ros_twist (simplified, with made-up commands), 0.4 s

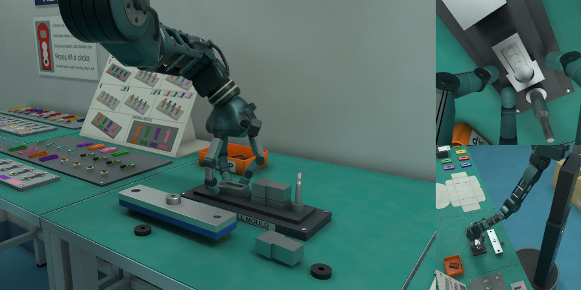R 359 369 42, 0 -3 -100, -97 23 0, 47, tips 0 -21 152, 47 27 152, -17 10 154. Base. Camera 250 -390 313, 10 96 -25, 99 -11 0

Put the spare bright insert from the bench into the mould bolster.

twist: {linear: {x: 0.000, y: -0.022, z: 0.083}, angular: {x: 0.03, y: 0.00, z: -0.47}}
gripper: {position: 0.047}
thumb: {thumb_x: 0.000, thumb_y: 0.000, thumb_z: 0.000}
index: {index_x: 0.000, index_y: 0.000, index_z: 0.000}
middle: {middle_x: -0.014, middle_y: 0.010, middle_z: -0.003}
cmd_vel: {linear: {x: 0.000, y: 0.000}, angular: {z: 0.000}}
